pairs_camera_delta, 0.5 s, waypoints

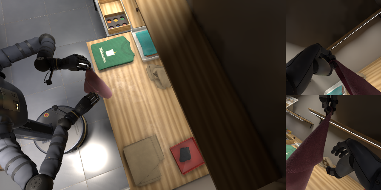R -312 15 1029, 29 -32 90, 60 -67 -44, 44, tips 15 18 124, 21 76 125, 4 77 125, -13 77 122, -27 79 110. L -303 -146 932, 66 14 74, -74 30 61, 0, tips 16 -47 121, 21 -57 125, 3 -56 125, -13 -52 122, -27 -54 109. Base. Camera 2136, 7 -31 -95

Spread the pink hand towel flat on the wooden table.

R: position x=+0 y=-1 z=+0 rotation rx=+0.2 ry=+0.3 rz=-0.3 grip=-1 thumb thumb_x=+0 thumb_y=+0 thumb_z=+0 index index_x=+0 index_y=+0 index_z=+0 middle middle_x=+0 middle_y=+0 middle_z=+0 ring ring_x=+0 ring_y=+0 ring_z=+0 little little_x=+0 little_y=+0 little_z=+0 | L: position x=+0 y=+0 z=+0 rotation rx=-0.2 ry=+0.2 rz=-0.1 thumb thumb_x=+5 thumb_y=-32 thumb_z=-20 index index_x=-2 index_y=+23 index_z=-11 middle middle_x=+1 middle_y=+10 middle_z=-5 ring ring_x=+0 ring_y=+0 ring_z=+0 little little_x=+0 little_y=+0 little_z=+0 | base forward=+0 left=+0 turn_left=+0.0
